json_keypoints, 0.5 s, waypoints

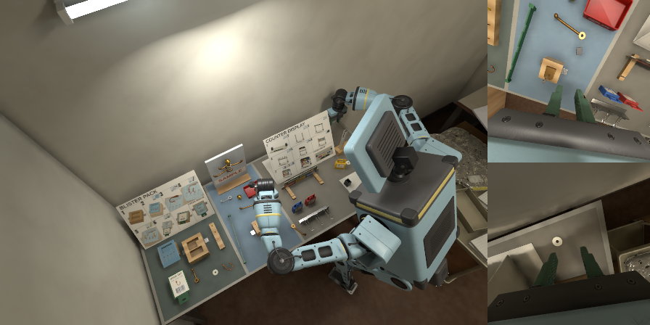R 606 -392 91, -1 0 -100, -39 -92 0, 44. L 484 359 191, 1 1 -100, -14 -99 -1, 24. Base. Camera 78 730 1394, 47 -33 -82, -69 -71 -11
{"right": {"points": [606.8, -391.9, 210.7, 618.0, -362.4, 90.6, 593.1, -421.4, 90.9]}, "left": {"points": [483.3, 357.4, 311.2, 480.9, 337.1, 191.0, 487.0, 380.6, 191.5]}, "base": [0.0, 0.0, 0.000]}

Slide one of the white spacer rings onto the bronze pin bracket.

{"right": {"points": [621.3, -366.8, 130.2, 634.3, -337.2, 10.3, 609.4, -396.2, 10.1]}, "left": {"points": [483.3, 357.3, 311.4, 480.9, 337.0, 191.2, 487.0, 380.5, 191.7]}, "base": [0.0, 0.2, 0.000]}
